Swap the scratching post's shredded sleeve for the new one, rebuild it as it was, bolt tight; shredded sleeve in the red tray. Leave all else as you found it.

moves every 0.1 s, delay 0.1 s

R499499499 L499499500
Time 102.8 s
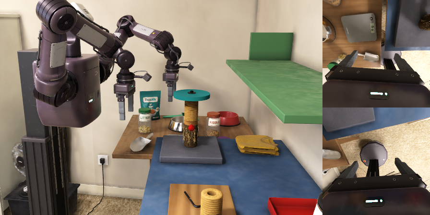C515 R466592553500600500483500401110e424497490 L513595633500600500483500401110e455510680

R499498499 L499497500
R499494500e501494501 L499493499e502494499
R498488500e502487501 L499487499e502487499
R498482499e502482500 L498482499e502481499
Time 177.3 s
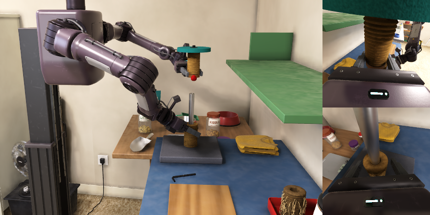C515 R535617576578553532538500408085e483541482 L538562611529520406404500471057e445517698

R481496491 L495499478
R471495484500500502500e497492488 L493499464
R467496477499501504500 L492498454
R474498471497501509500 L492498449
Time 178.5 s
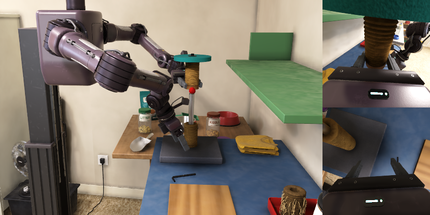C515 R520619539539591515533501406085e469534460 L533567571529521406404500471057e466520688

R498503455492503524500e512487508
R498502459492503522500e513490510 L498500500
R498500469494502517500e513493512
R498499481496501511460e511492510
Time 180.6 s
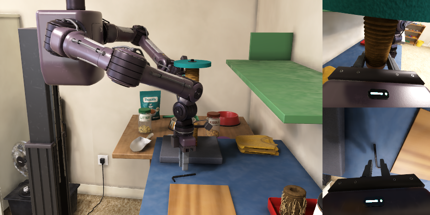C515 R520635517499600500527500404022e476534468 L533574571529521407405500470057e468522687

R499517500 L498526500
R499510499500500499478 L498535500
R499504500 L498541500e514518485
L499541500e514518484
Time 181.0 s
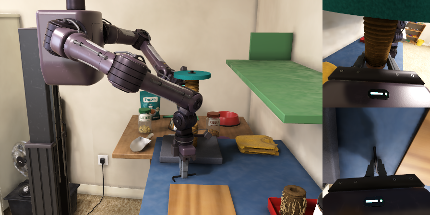C515 R520640517500600500527500404006e476537469 L533588571529520407405500470057e472529683

L499532500
L499521500
L499513500
L499510500
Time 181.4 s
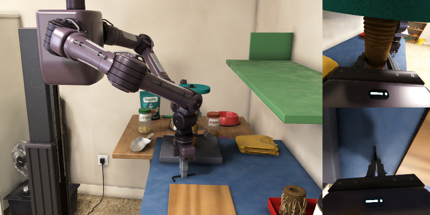C515 R520640517500600500527500404006e476537469 L533600571529521407405500470057e474534679

L499508500
L499507500
L499506500
L499504500
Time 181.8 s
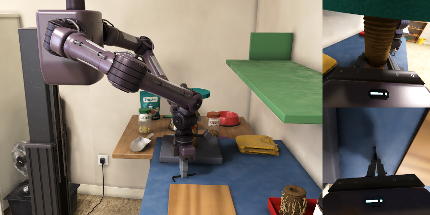C515 R520640517500600500527500404006e476537469 L533604571529521407405500470057e475536678

L499501500
hold
hold
R499490499 L499500499500500500528
R499478500501500500500e501489496
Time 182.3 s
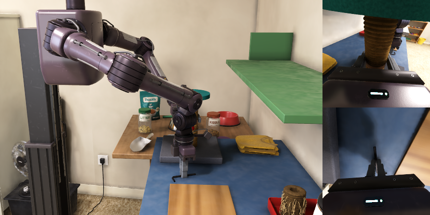C515 R520640517500600500527500404006e476537469 L533604571529521407405500470057e475537678

R501463503504502498500e496482488 L498499500
R502453505508504496500e489481481
R504449509514507494500e480483474
R506451512519510493500 L498500501
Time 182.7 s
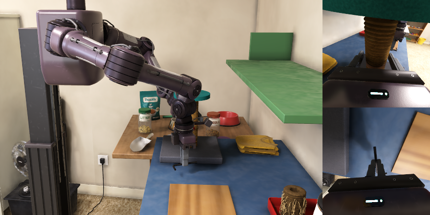C515 R521626519503600506524505403006e473530463 L533604571529521407405500470081e475537678

R508452514523511491500 L496499509
R510451515525512489500 L493499519
R510451516526513489500 L489498532e487491514
R510451517527513489500 L487495541e481486519
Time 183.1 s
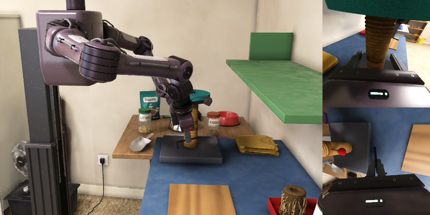C515 R526602525522589539509538408006e454526447 L531604576529521407405500470085e471534682

R510452517527513490500 L487484541e476483521
R510454517526512491500 L489474535500500500460
R510458519526511493500 L492465525503500501460
R510462521526510495500 L495459517507500502460
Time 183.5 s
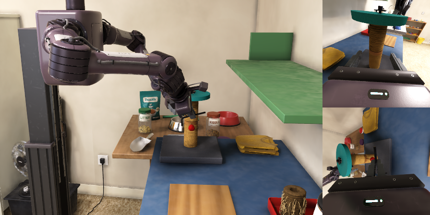C515 R530581533543564564501570429006e441526442 L526596593530522407405500469085e458525692

R510468524526508498500 L497455510510499503500
R509473527526506501500 L498454506512499504500
R508478530526504503500e512513506 L499454503513498504460
R508482533526503504500e517516509 L499455502514498504460
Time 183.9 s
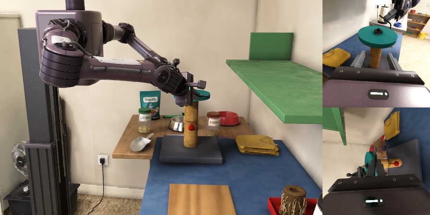C515 R535568544552535578495592462006e442530443 L525577597530537412405500468052e444517698

R508485534526502506500 L498459496515497505460
R507488534525501507500 L499462488515496506461
R508491530521500505500 L499468477516495507500
R508495525516500504500 L499473471516494506500e544472482
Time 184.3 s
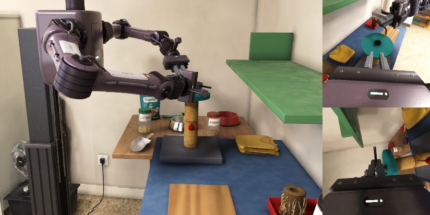C515 R538562559551509585485599498006e450540449 L525559594531558424407500462004e449512696

R507501519509501502500 L499480473513495505500e540472481
R505506514504501500500 L498486480509496504500e530477482
R503506510501500500500 L498493489
R502504508 L498497497
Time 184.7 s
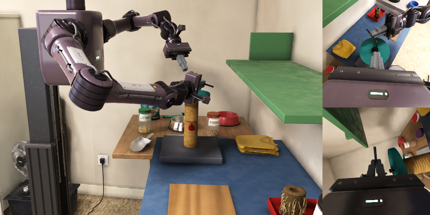C515 R542563567552500586482598511006e454545453 L525552584531571437410500456000e460503690

hold
hold
hold
hold
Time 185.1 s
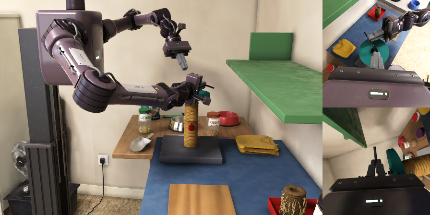C515 R542564569551500586482598510006e455547455 L525551584531572437410500456000e462502690

hold
hold
R499500500 L500500500503502500500
R498500500 L501500501506504501500
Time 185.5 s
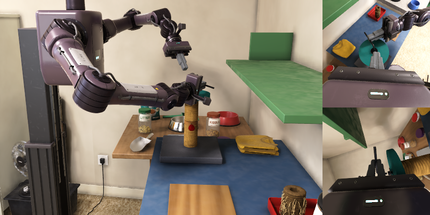C515 R543564569551500586482598510006e455547455 L525551584531572438410500456000e462502689

R498501500 L502502501510506502500
R499501500 L503503500513508502500
R499501500 L504503500515510503500
R499502499 L504503502515510503500
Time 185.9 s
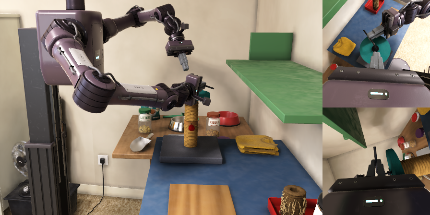C515 R542565569551500586482598510006e455547455 L527552584524580445407503464000e468497684

R498502499 L504502502515509502500
R497501498 L504502503515509502500
R497501497 L504502503515509503500
L504502503515509503500e516478466
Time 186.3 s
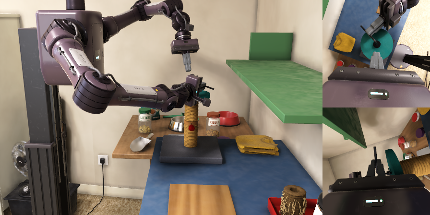C515 R542566569551500586482598511006e455547455 L529554585513592462402506480000e477489673

R499501498 L504502502515509503500e514478464
R500501499 L504501502514510502500e511477461
R501501499 L504501502514510502500e507476459
R502500500499500499500 L504501503514509503500e504477457
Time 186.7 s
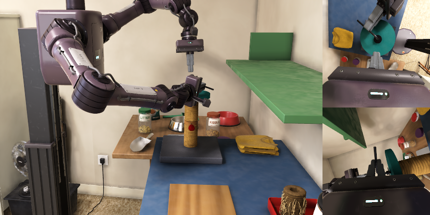C515 R542566568551500586482598511006e455547455 L531555586504599485400503497000e483476654

R501499500496501495500 L504501503512507502500e502482463
R499497500493503490500 L504501503508505501500e501488473
R497496500492505488500
R496497500492507488500 L500500502501500500500
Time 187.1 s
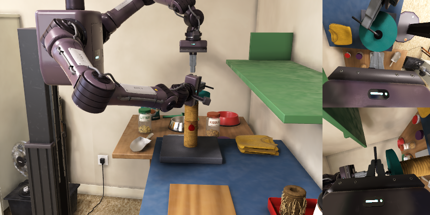C515 R542565568553500585491599506006e455546454 L533555587500600500400500507000e483471643

R496500498494511492500
R496501496497515497500
R496501495499518500500e496510503 L498499500
R495501494500519500500e498513506
